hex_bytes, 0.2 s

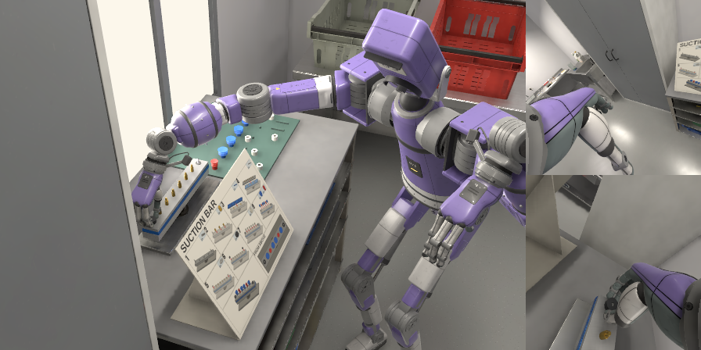R -313 1147 1262, 0 100 0, -47 0 -88, 20, tips 15 29 124, 24 63 126, 6 63 126, -10 40 66. L 351 812 832, 0 100 0, 79 0 61, 96, tips 15 12 123, 21 -106 124, 4 -106 125, -13 -107 122. Base. Camera 2033, 0 62 79, 100 0 0

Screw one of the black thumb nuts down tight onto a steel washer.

800800800800800800FA98198DB79F7F178C7D57FD7947C88008007DF800800800800800800000800800800800800800800800800800800800800800800
